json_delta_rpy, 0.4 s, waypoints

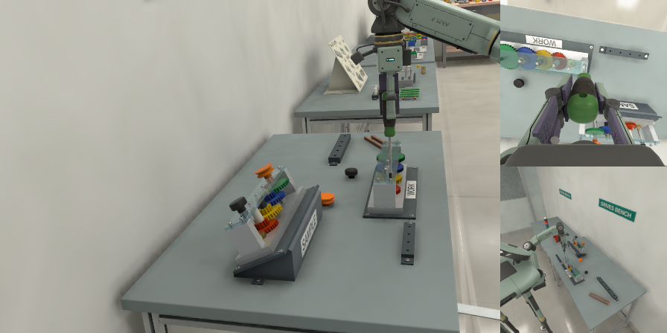R 640 138 270, 0 1 -100, 15 99 1, 33. Base. Camera 915 1337 568, 5 -95 -32, -99 -2 -11

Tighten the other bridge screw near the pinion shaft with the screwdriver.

{"arm": {"position": {"x": -0.8, "y": 4.0, "z": -3.0}, "rotation": {"roll": -0.5, "pitch": 0.5, "yaw": -43.6}, "grip": 0.00}}
